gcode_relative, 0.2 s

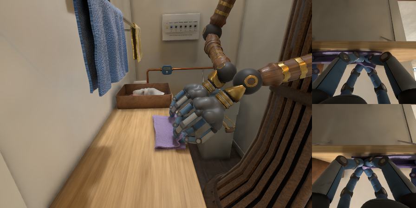R 472 -18 890, 74 0 -67, 47 71 52, 9, tips 0 -15 176, 14 -2 176, -1 13 175, -15 0 176. L 470 146 890, 74 0 -67, -48 70 -53, 8, tips 0 16 177, 14 2 177, -1 -12 175, -11 -1 174. Base. Camera 534 632 1202, 3 -93 -36, -100 -2 -3

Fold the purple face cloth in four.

T1 G91 G1 X1.8 Y-0.1 Z1.3 A0.0 B0.0 C0.0 S0.0
T2 G91 G1 X1.3 Y-0.1 Z1.5 A0.0 B0.0 C0.0 S0.0
T2 M100 (thumb) 0.0 3.2 1.9
T2 M100 (index) 4.1 0.0 2.2
T2 M100 (middle) 0.0 -4.1 2.2
T2 M100 (ring) -4.1 0.0 2.1
